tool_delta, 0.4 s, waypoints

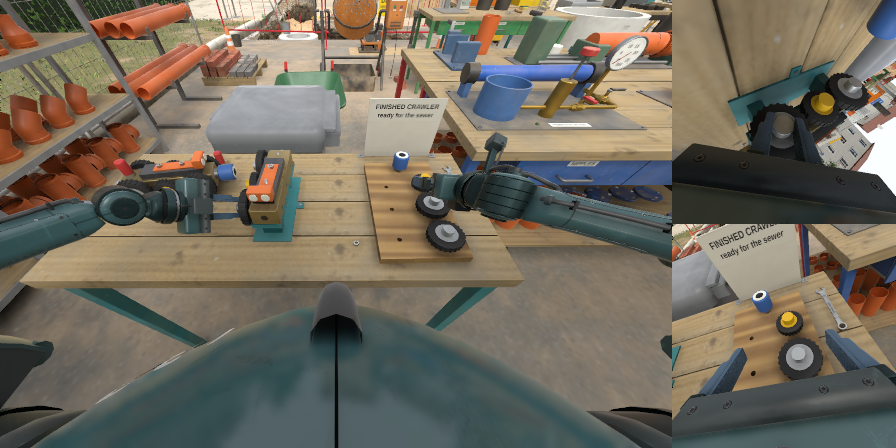R 252 345 418, 2 56 83, 100 5 -5, 110. L -241 391 382, 59 59 55, -1 -68 73, 27. Base. Head 0 50. Camera 1295, 0 77 64, 100 0 0

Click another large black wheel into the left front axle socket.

R484507502496493496500 L501500498500500500474 B500500500
